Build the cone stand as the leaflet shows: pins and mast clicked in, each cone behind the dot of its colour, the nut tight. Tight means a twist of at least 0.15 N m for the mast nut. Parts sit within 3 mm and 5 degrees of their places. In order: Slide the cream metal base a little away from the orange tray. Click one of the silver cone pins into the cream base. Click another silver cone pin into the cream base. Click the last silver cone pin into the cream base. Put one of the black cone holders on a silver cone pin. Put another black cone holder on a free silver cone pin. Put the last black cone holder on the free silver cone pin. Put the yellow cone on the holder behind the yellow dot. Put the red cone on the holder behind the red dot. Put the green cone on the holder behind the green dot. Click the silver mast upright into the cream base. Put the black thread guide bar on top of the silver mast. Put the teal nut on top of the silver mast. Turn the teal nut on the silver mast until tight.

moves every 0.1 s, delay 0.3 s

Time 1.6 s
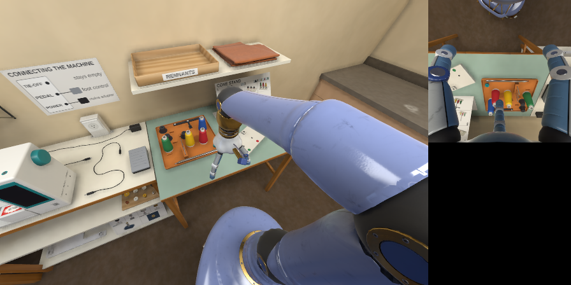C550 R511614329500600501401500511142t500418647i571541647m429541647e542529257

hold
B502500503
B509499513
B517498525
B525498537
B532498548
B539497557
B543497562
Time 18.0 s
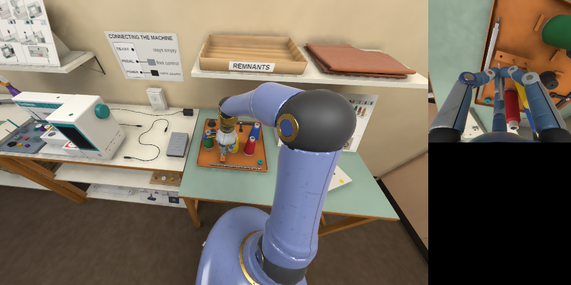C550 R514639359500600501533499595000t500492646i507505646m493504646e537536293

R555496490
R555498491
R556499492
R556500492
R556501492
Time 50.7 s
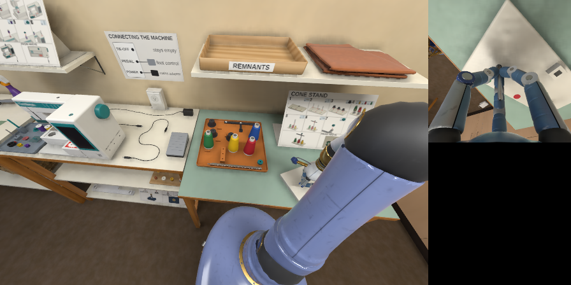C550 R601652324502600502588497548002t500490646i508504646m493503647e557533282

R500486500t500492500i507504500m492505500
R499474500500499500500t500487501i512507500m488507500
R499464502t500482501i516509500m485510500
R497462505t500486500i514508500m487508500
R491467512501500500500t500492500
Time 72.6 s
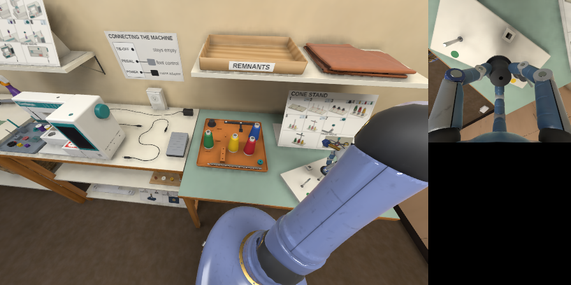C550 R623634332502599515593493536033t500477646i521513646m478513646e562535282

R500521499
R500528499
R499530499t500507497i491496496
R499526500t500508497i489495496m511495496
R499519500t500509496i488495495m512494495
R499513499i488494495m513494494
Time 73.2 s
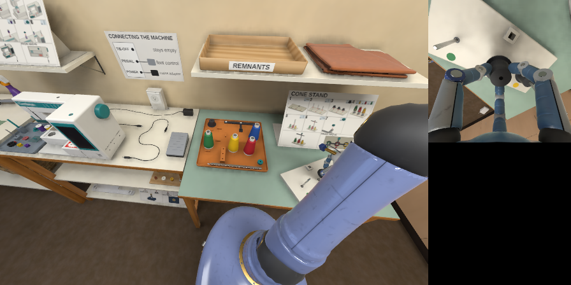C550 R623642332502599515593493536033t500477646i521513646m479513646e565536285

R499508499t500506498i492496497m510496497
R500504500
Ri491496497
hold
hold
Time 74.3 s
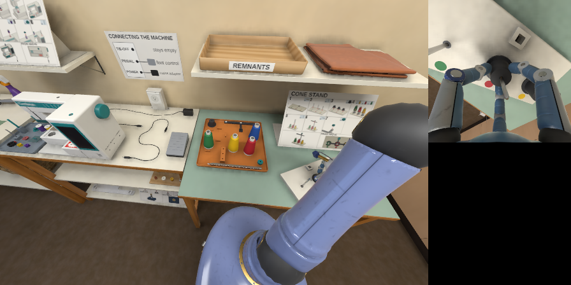C550 R623652332502599515593493535035t500476647i522513646m478513647e568539289

Rt500493500i506504500m494503500
R500498500i504502500
R500487500500499500500t500495500
R500473500i501500500
R499462501i501500500
R497460502
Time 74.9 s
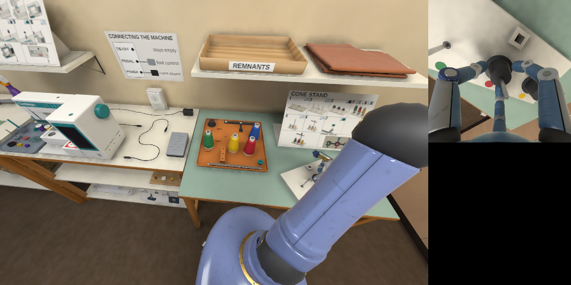C550 R623651332502599515594493534048t500469647i527516647m472516647e568539289

R491465507501502501500
R484473512501503501500
R474481520502504501500
R465486527502504502500
R460491532503504502500
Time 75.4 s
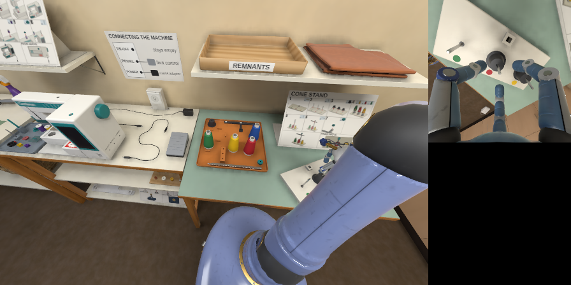C550 R620633334502599516594492533050t500467647i528516647m471517647e561534282

R458495534503504502500
R457497534503504502500
R457498533503504502500
R458499534504504502500
R458499534504504501500
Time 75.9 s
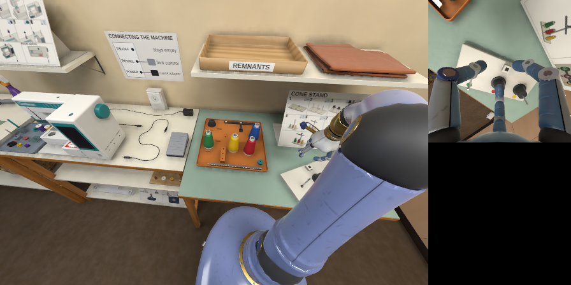C550 R600627349501598520597494525050t500467647i528516647m471517647e554532279

R458500534504503501500
R458500535505503502500
R459500535505504502500
R459501535505504502500
R459502534506503502500
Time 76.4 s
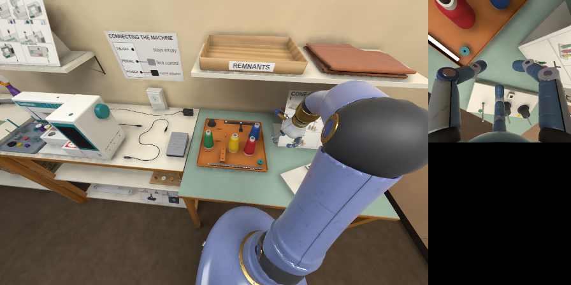C550 R577627367500597526598495518050t500467647i528516647m471517647e549532282

R458504534506503502500
R458506533506504501500
R458509533507504501500
R459514530506504502500
R459518529505504503500
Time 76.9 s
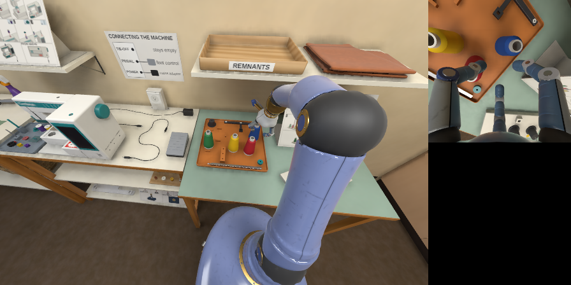C550 R555628386499594535599497511050t500467647i528516647m471517647e544535290

R458521528504503503500
R459523528502503503500
R460522528500503504500
R459521529498503504500
R458519529497503504500
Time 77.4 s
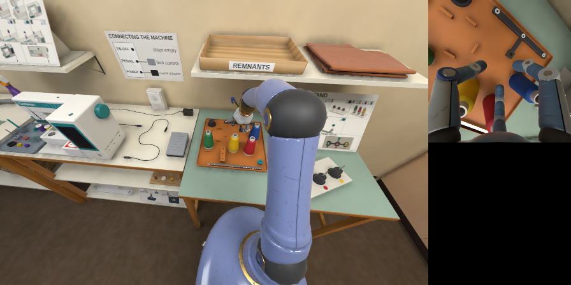C550 R532636402498591542600500504050t500467647i528516647m471517647e535541302

R458517529497503503500
R461511528496503503500
R465504527495503504500
R473498524495503503500
R482496519496502502500
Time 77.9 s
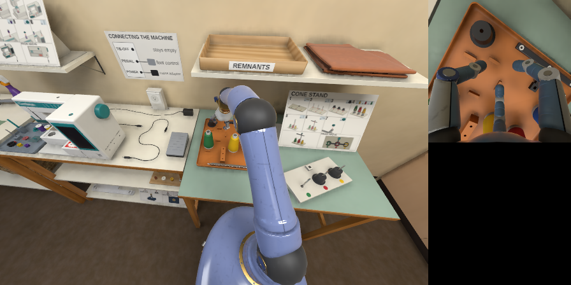C550 R509646417495593537600506497050t500467647i528516647m471517647e524556318

R490501512498501502500
R496506507
R499505504
hold
R500500500
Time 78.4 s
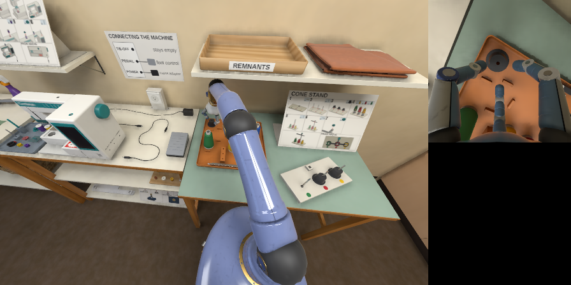C550 R498647426492595529599510492050t500467647i528516647m471517647e519573329

hold
R500502500
R498511502
R497519504
R497520505
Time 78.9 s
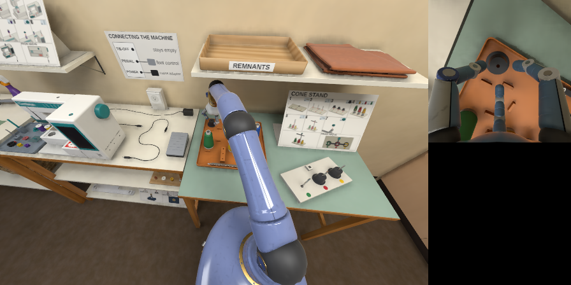C550 R498648427492595530599511493050t500467647i528516647m471517647e519575330

R498516505
R499509503
hold
hold
hold
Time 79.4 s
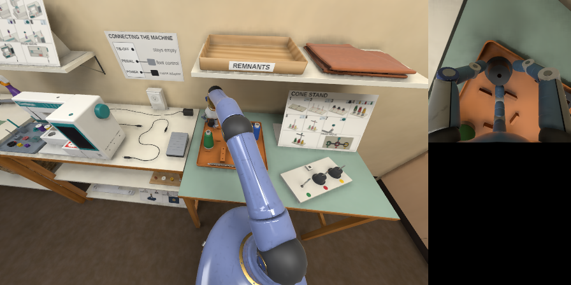C550 R496656429492595530599510493050t500467647i528516647m471517647e518581332

Rt500503500i498499500m503498500
Rt500505500i496498500m505497500
Rt500505500
Rt500505500i496498500m505497500
Rt500505500i496498500m505497500
Rt500505500i496498500m505497500
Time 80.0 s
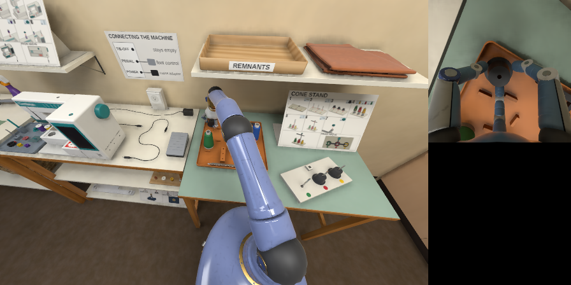C550 R497657429492595530599511493044t500471647i526515647m474515647e518581333

Rt500505500i496497500m505497500
Rt500502499i497498499m504498498
Rt500506497i492495496m508495496
Rt500510496i487492494m513493494
Rt500510496m512493494
R500498500
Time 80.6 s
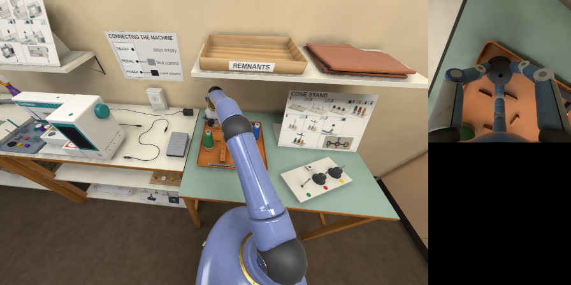C550 R496656429492595530599511493035t500475647i523514647m478513648e518581333

R500490499
R501481497501501500500
R504480489503501500500m510494496
R508484480504500500500
R513484469505500499500
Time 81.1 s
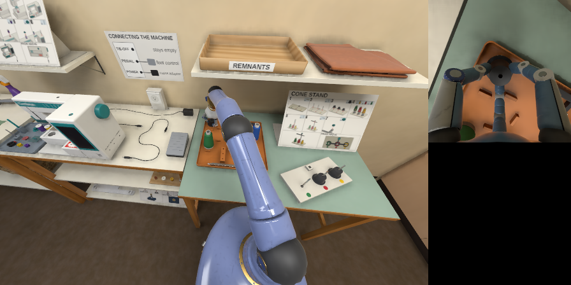C550 R497655429492595530599511493032t500476646i522513646m481511646e518580332

R517481462506500499500
R521477459506500499500
R524475459504500499500t500510496i489491494m509495496
R526472462502500499500
R528470466
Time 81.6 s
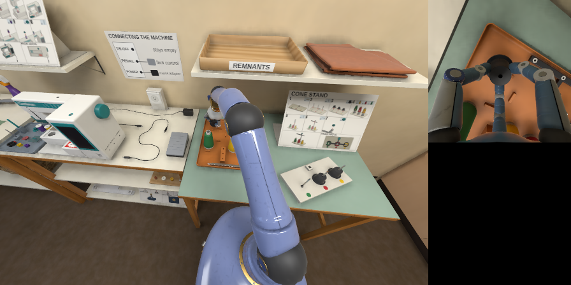C550 R502645417493592538599511493032t500476646i522513646m481511646e520559319

R532469470498501500500
R535470472497501500500
R538475472496500500500
R539481470495500500500
R540488468495500500500
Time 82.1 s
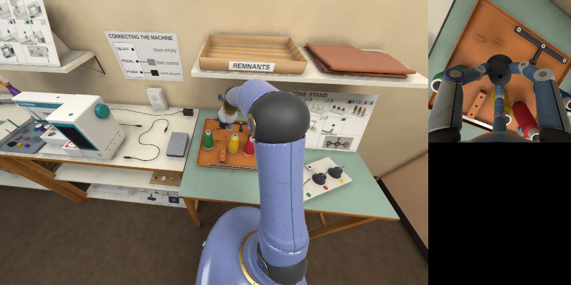C550 R516631398493590543599511493032t500476646i522513646m481511646e529540298

R540492466495500500500i490490495m508495497
R540496465496500500500
R541500464496500500500
R540502463
R540502463497500500500
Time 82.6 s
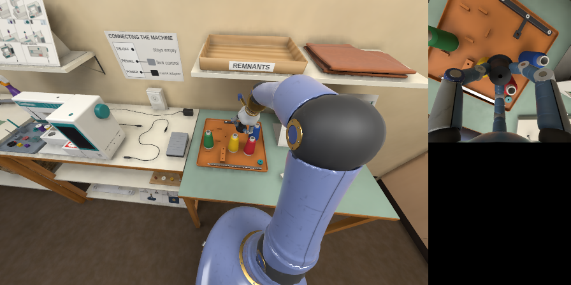C550 R537622382493592538599511493032t500476646i522513646m481511646e539533283

R540502462497500500500
R539502464
R539503463498500500500
R539503463497500500500
R539503463
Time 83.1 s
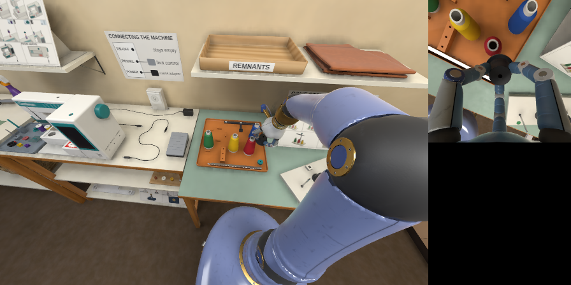C550 R558623362492594534599511493032t500476646i522512646m481511646e544529270

R539504463
R540504463
R540504464
R539506464498500500500
R538506464m507496497
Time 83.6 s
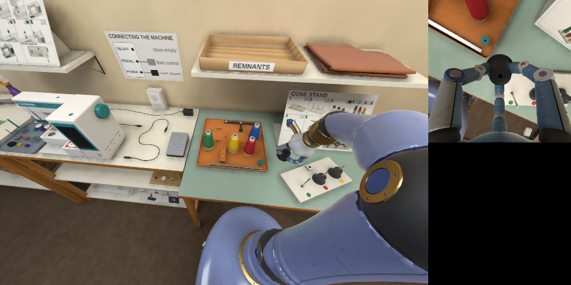C550 R578625342492594532599511492032t500476646i522512646m481511646e546529260

R534507468
R529507474
R522506481
R515505487t501509496i491491496m504497498
R508503493t501508497i493492497m503498499
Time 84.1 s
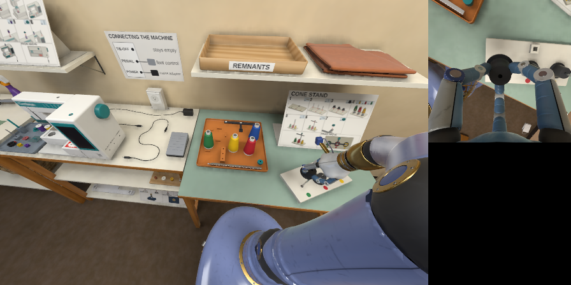C550 R598628323492595531599511493032t500476646i522512646m481511646e548529259

Ri492492496m502499499
R500499500499500499500
R500499500
hold
R500500500499500500500
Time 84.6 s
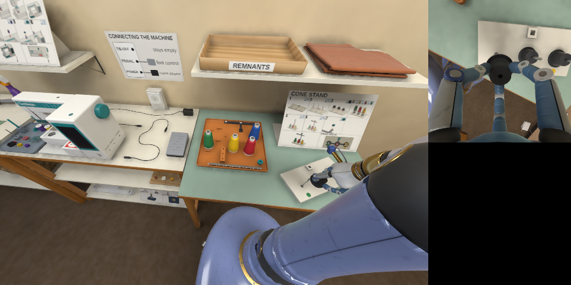C550 R605630317492595530599511492032t500476646i523512646m481511646e550529263

R499500500496500499500
R499499500493500498500
R500498500491500497500
R500498500491500497500
R499498500493500497500
